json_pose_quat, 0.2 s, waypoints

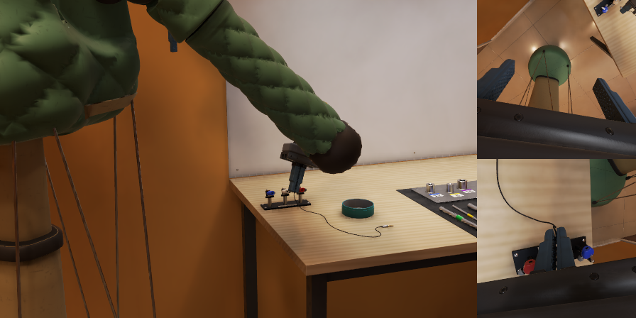R 685 -207 67, -44 0 -90, -77 51 38, 4. L 542 37 470, 0 0 -100, 0 -100 0, 110. Camera -821 -1101 611, 78 57 -25, 58 -81 -3
{"right": {"position": [0.685, -0.207, 0.067], "rotation": [0.197, 0.483, -0.846, -0.115], "gripper": 0.004}, "left": {"position": [0.542, 0.037, 0.470], "rotation": [0.001, -1.000, 0.000, 0.001], "gripper": 0.110}}

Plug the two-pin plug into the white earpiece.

{"right": {"position": [0.689, -0.201, 0.066], "rotation": [0.218, 0.475, -0.845, -0.112], "gripper": 0.000}, "left": {"rotation": [0.000, -1.000, 0.000, 0.001]}}
